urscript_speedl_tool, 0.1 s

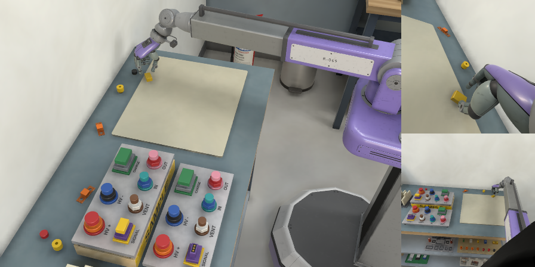R -203 1036 1330, 0 100 0, -94 0 -34, 16, tips 15 23 122, 15 72 123, 6 36 87, -9 31 79, -19 32 71. Base. Camera 1086, 1 72 69, 100 -1 0

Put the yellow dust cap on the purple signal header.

speedl(in_tool([-0.003, -0.016, 0.011, 0.03, 0.00, -0.06]), a=5)
rq_move(210)
set_thumb([0.000, 0.000, 0.000])
set_index([0.000, 0.000, 0.000])
set_middle([0.000, 0.000, 0.000])
set_ring([0.000, 0.000, 0.000])
set_little([0.000, 0.000, 0.000])
set_base([0.000, 0.000, 0.00])
